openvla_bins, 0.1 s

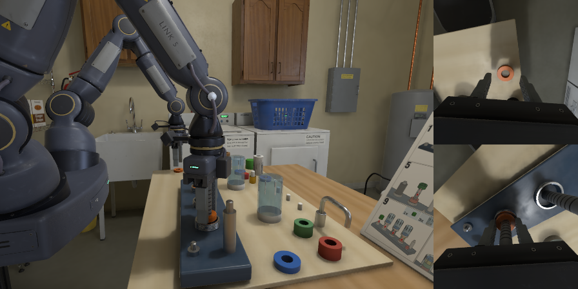R -19 134 453, 0 98 17, 33 -16 93, 37. L -159 69 929, 0 98 17, 5 -17 98, 57. Base. Camera 280, 0 -99 -17

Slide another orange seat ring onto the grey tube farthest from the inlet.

128 129 128 128 128 128 132 128 134 129 128 128 128 131 128 128 128
